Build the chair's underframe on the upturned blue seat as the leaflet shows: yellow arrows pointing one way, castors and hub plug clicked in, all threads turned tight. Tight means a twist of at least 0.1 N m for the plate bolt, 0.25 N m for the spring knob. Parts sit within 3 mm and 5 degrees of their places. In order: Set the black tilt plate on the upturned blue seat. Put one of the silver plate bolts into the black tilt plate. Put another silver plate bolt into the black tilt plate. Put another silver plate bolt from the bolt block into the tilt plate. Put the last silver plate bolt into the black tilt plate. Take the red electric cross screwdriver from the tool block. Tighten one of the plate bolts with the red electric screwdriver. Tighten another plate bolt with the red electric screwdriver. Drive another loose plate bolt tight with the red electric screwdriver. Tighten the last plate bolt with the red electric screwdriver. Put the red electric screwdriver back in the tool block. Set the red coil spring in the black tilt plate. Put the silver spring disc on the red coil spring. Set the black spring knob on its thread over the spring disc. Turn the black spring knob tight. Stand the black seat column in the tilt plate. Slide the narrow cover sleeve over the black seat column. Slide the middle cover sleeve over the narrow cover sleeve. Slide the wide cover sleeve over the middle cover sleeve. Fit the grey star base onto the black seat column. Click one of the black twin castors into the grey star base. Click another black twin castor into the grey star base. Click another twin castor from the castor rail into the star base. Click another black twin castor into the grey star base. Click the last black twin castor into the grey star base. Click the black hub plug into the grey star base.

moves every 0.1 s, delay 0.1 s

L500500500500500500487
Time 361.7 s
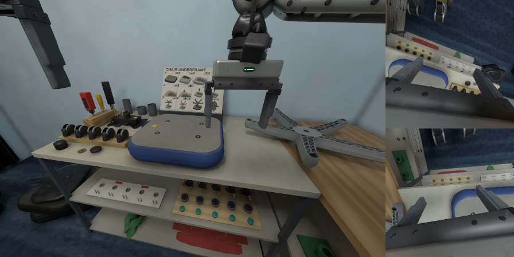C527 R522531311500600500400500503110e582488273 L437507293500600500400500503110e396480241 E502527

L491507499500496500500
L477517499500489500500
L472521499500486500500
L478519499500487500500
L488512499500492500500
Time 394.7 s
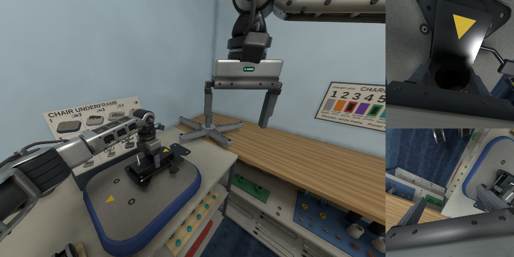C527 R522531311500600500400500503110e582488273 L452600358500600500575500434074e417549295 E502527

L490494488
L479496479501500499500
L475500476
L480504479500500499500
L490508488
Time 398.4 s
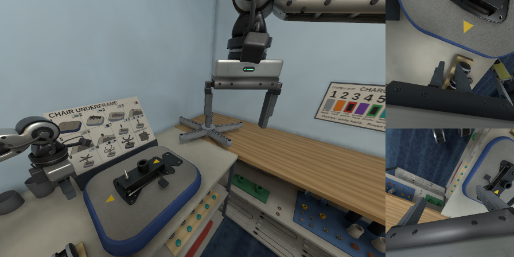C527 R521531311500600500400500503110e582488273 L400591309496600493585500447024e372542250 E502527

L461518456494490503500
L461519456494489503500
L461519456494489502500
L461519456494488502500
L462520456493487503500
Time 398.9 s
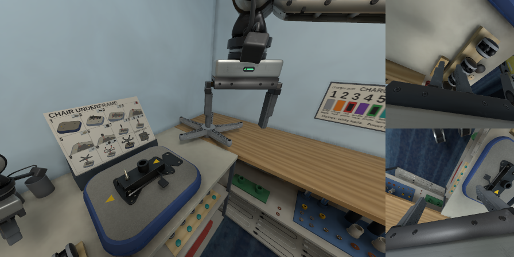C527 R521531311500600500400500503110e582488273 L381600287493598483593500462024e368533227 E502527

L464521456492486503500e502491477
L465522456492485502500e502494484
L466523458492485501500
L472522463492487501500
L479519472494489501500
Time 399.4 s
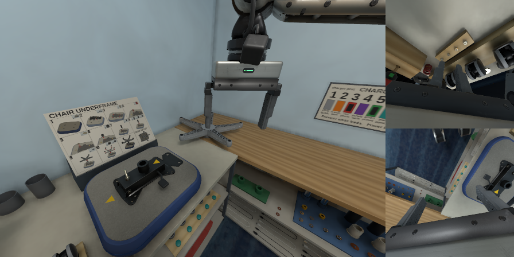C527 R521531311500600500400500503110e582488273 L360614261497594466600499490024e369528217 E502527

L488513483496492501500
L495509492498496501500
L499504498499498500500
L499501500
hold
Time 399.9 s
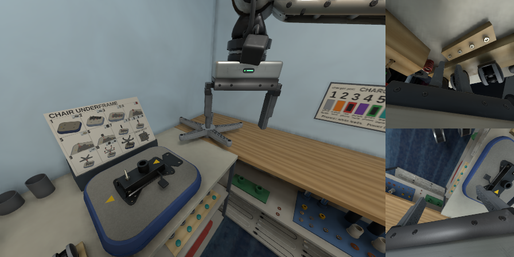C527 R522531311500600500400500503110e582488273 L355619255501592461600500501024e369528218 E502527

hold
hold
hold
L500501501
L500502501
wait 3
L500510496
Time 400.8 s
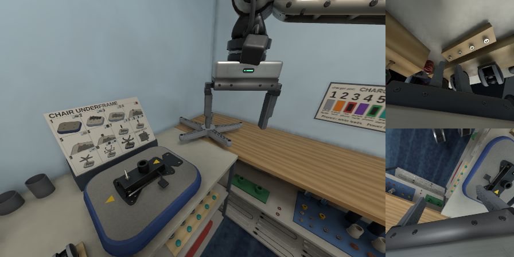C527 R521531311500600500400500503110e582488273 L355620255501592461600500501024e369528218 E502527

L500519492499501500500
L499520491
L499516494
L500511496
L500506497
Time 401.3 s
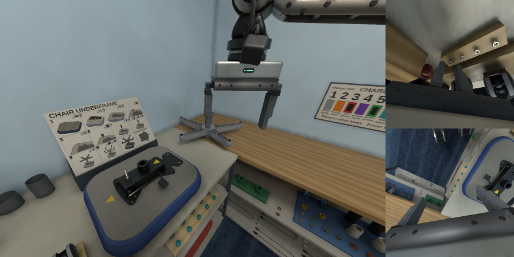C527 R521531311500600500400500503110e582488273 L355627252500592460600500500024e368530221 E502527

hold
hold
hold
L500500500500500500476
hold
hold
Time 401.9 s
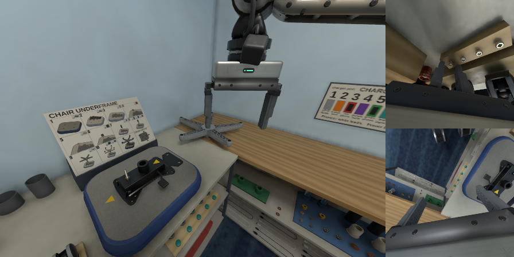C527 R521531311500600500400500503110e582488273 L355629251500592460600500500018e368530221 E502527

hold
hold
hold
L500488500
L501475503500502501500
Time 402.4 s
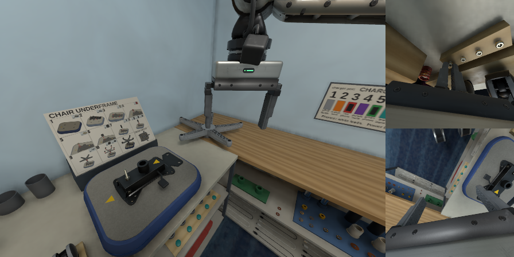C527 R521531311500600500400500503110e582488273 L355629251500592460600500500009e368530221 E502527

L502465515500512501500
L504462529500523500500
L507466542500529499500
L511473551500530499500
L515480555500529500500
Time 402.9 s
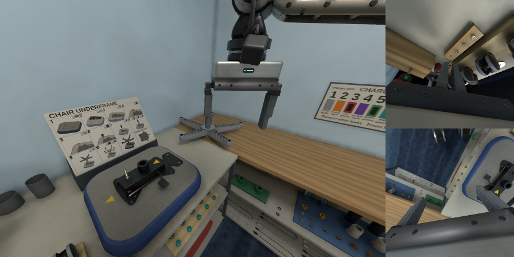C527 R521531311500600500400500503110e582488273 L357611265487592463594500467008e369528219 E502527

L517484556500529500500
L519486557500528500500
L521487557500528500500
L524489556500528500500
L525491555500527500500
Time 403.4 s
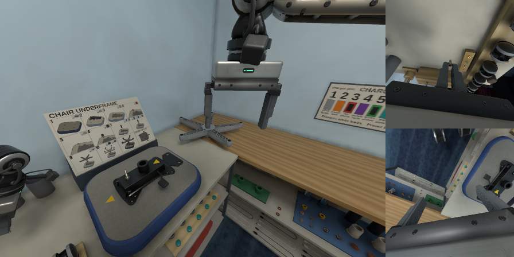C527 R521531311500600500400500503110e582488273 L368602295470592475564500423008e369539237 E502527

L527492554500527500500
L530493554501527500500e516511542
L532494553501527500500
L533494553501527500500
L535496551500527500500
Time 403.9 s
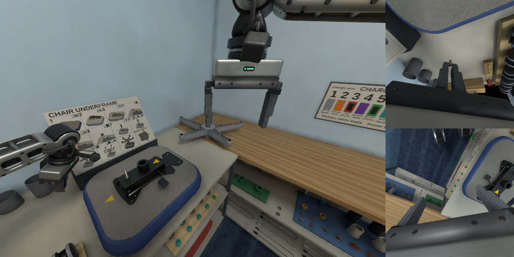C527 R522530311500600500400500503110e582488273 L383597325462592492519500402008e376546260 E502527

L537497550500527500500
L539498549501527500500
L541498547501526500500
L543500545500526500500
L545501544500527500500
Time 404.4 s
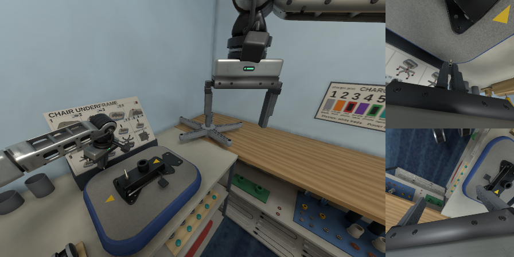C527 R521530311500600500400500503110e582488273 L402596348462592510475500403008e391549279 E502527

L546502543501527499500
L548504540501527499500
L549506538500526500500
L549509535500526500500
L545512529501524499500
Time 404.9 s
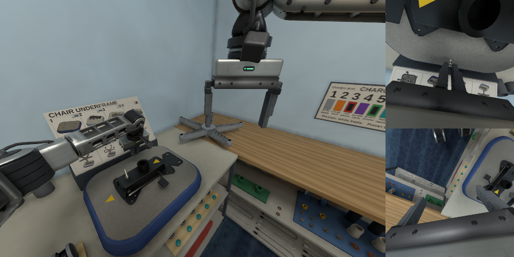C527 R521530311500600500400500503110e582488273 L430598373473592527428499430008e410548293 E502527

L539513522501521499500
L529515515500516500500
L520515509500512500500
L510512504500507499500
L503508502500504499500
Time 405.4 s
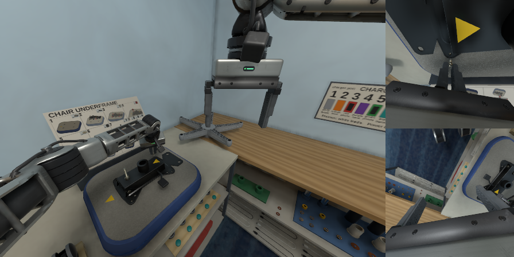C527 R521530311500600500400500503110e582488273 L446605382483592534410500456008e425550298 E502527

hold
hold
hold
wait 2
L500500499
hold
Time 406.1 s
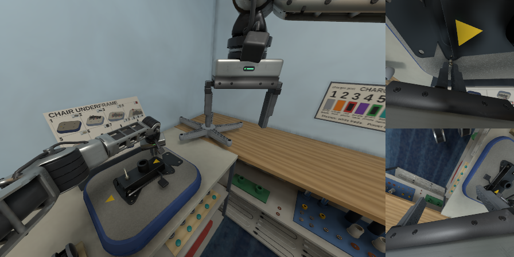C527 R521530311500600500400500503110e582488273 L446606382484592535409500458008e425551298 E502527

hold
L499500500
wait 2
L500502500499500500500
L500505500497500500500
L500506500497500500500
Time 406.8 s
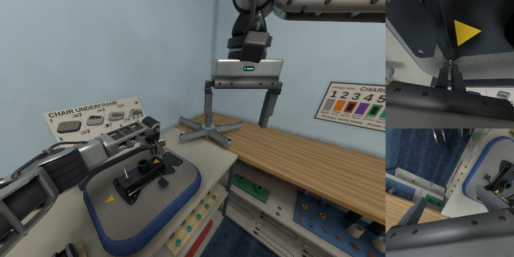C527 R521530311500600500400500503110e582488273 L446607382484593534409500458008e425551298 E502527

L500506500498500500500
L499506500
L500506500
L500506500
L500506500
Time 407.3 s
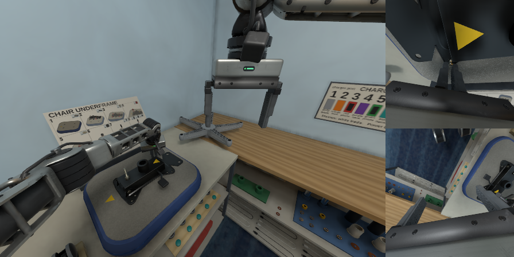C527 R521530311500600500400500503110e582488273 L446610382484594531409499458008e428552298 E502527

L500505500
hold
L500501500
hold
hold
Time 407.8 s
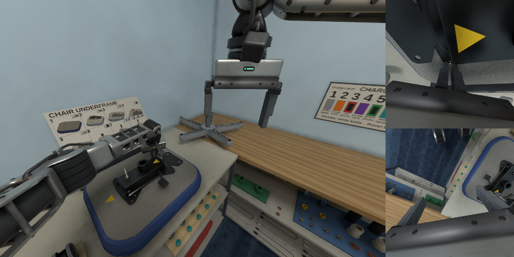C527 R521530311500600500400500503110e582488273 L446611382484594531409499458008e429552298 E502527

hold
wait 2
L500501500500500500511
L500501500500500499500
L500498499
L501482496
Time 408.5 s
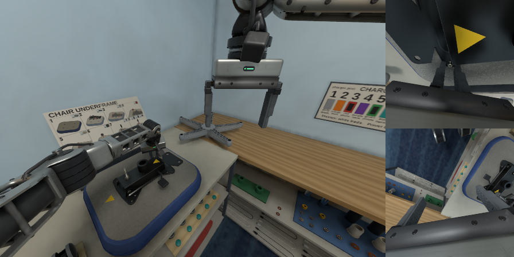C527 R521530311500600500400500503110e582488273 L446611382485594531409499458019e429552298 E502527

L498468492500499499505
L478467495500495499500
L456475498499491499500
L444485493498488499500
L442492483498486499500
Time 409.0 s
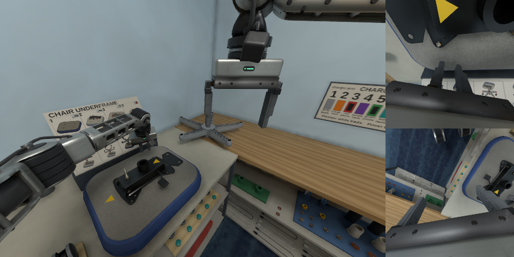C527 R521530311500600500400500503110e582488273 L434598380484594529413500450024e419547297 E502527

L445496474498485499500
L449499467498483498500
L453501460498481498500
L456503456497480498500
L460503453497479497500
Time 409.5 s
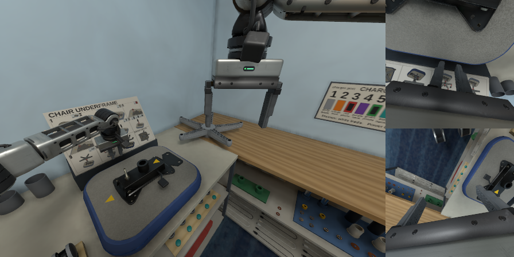C527 R521530311500600500400500503110e582488273 L409596365479596521430501428024e397546285 E502527

L463504451498478497500
L465505449498478497500
L468506448498477497500
L471506446498475496500
L472506445498475496500
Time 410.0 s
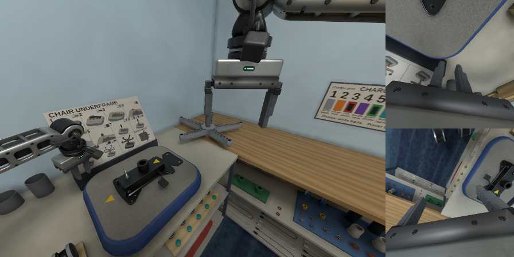C527 R521530311500600500400500503110e582488273 L387599336479597508469501405024e379546265 E502527

L474507445499474496500
L476508445500473496500
L477508444500472495500
L478509444500472495500
L480510444500471495500
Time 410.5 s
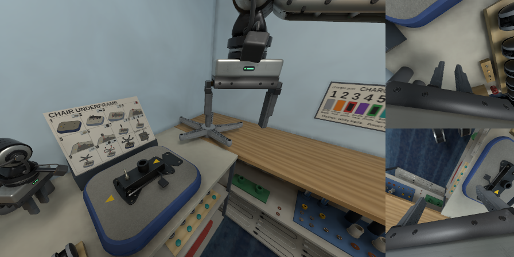C527 R521530311500600500400500503110e582488273 L375602309484599499514501401024e369539239 E502527

L482511444501471496500
L483512443502470496500
L484513444503469496500e508475456
L485515446503469496500e510480461
L487517450503470496500e511483466
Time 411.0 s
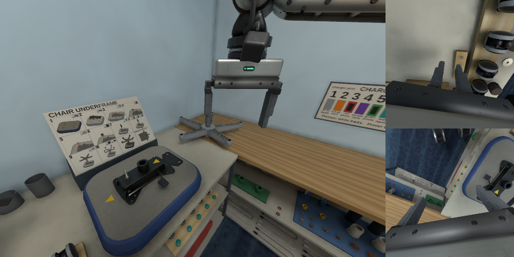C527 R522530311500600500400500503110e582488273 L365609278494600496564501423024e370525214 E502527

L490519459503474497500
L493519470503479498500
L496515483502486499500
L498510493501493500500
L500505499500497500500
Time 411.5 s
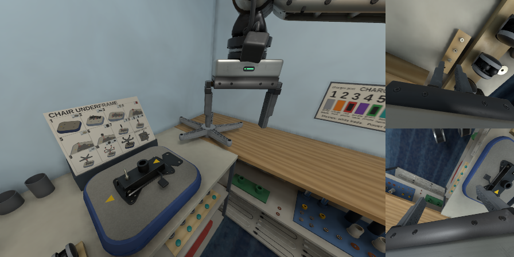C527 R521531311500600500400500503110e582488273 L360618259500600501591500459024e374520203 E502527

hold
hold
hold
L499510499
L499520498499501500500
L499521499
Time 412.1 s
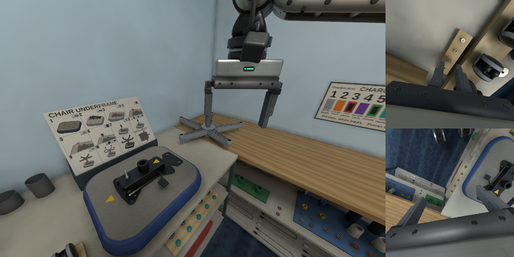C527 R521531311500600500400500503110e582488273 L360621258500600501592500460024e373520204 E502527

L499517500
L500511500
L500506500
L500503500
hold
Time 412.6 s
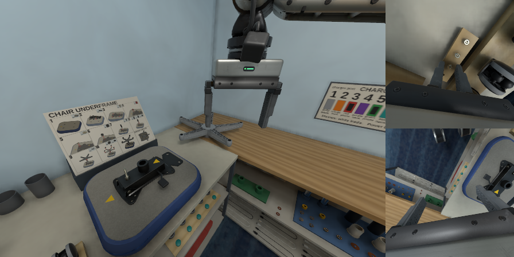C527 R521530311500600500400500503110e582488273 L360629258500600500591500459024e371523208 E502527

hold
L500500500500500500476
hold
hold
hold
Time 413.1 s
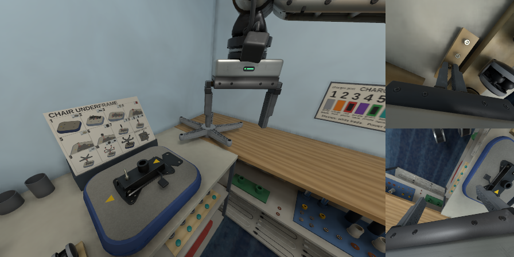C527 R521531311500600500400500503110e582488273 L360629258500600500591500460010e371523208 E502527

hold
hold
L500488500
L501474502e506492484
L509462511e506493485
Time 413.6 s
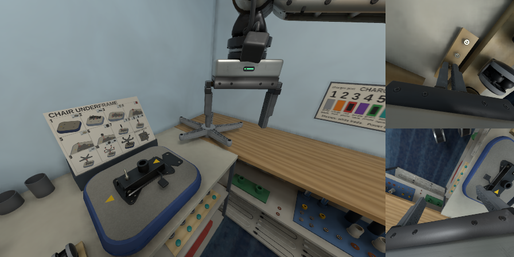C527 R522531311500600500400500503110e582488273 L360627258500600500591500460009e372522207 E502527

L518457521
L526459531
L531465537
L535470540
L538474540
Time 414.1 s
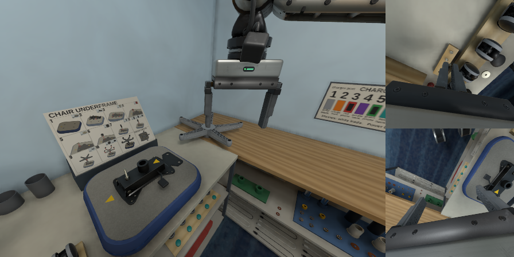C527 R521531311500600500400500503110e582488273 L370607270499600500591500460009e373520205 E502527

L540477540
L540479541
L541481541
L542483541
L543485540
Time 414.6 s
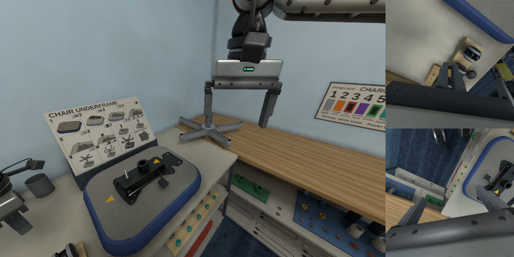C527 R521531311500600500400500503110e582488273 L391594292500600500591500460009e368531225 E502527

L544486540
L545487540e515522559
L546489539
L546491539
L547494539
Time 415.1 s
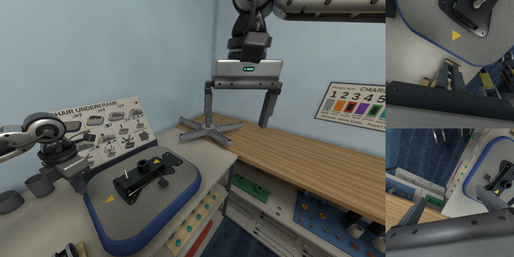C527 R521531311500600500400500503110e582488273 L415586313500600499592500460009e374544256 E502527

L548496538
L548498537e536495545
L548500537e539493541
L548502538e544497538
L549508536501500499500e547501534
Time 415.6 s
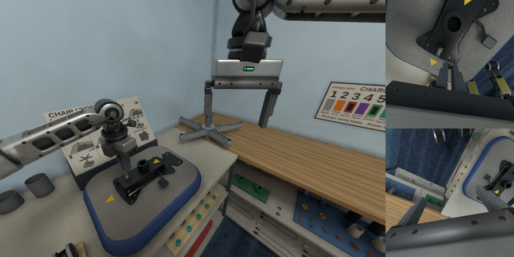C527 R521531311500600500400500503110e582488273 L440584334499600499592500460009e394546282 E502527

L549512535e548499529
L546519533e549502524
L543525531
L534532524
L525534517
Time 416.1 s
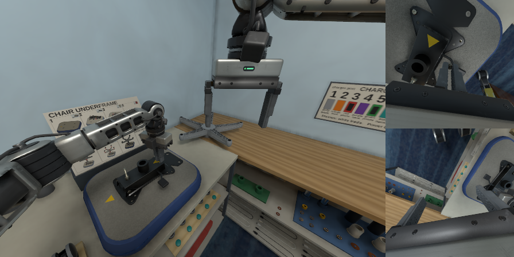C527 R521530311500600500400500503110e582488273 L466592352500600499592500460009e420546297 E502527

L514531510
L506525505
L501516502
L500510500
L500504500
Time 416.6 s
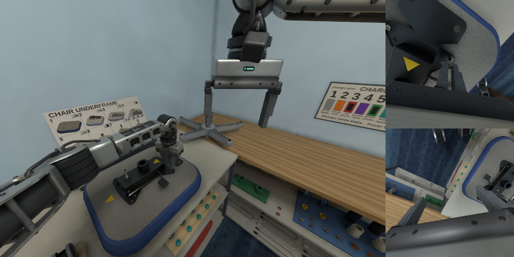C527 R521530311500600500400500503110e582488273 L473606357500600500592500460009e431551299 E502527

hold
hold
L500500500
L500502501
L500504502501500500500
L500506502
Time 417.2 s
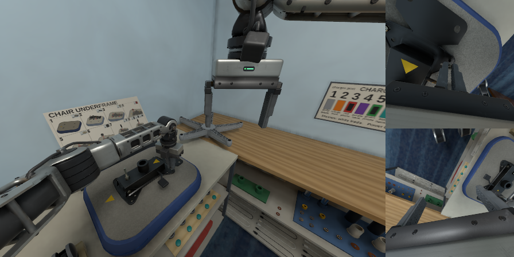C527 R521530311500600500400500503110e582488273 L473607358500600500592500460009e431552299 E502527

L500506502501500501500
L500506501
L500506500501500500500
L499506500
L499506500
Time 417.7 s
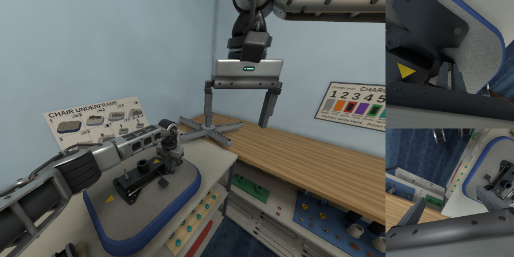C527 R521530311500600500400500503110e582488273 L473611358500600502592501460009e431553298 E502527

L500505500
L500504500
hold
L500500500
hold
hold
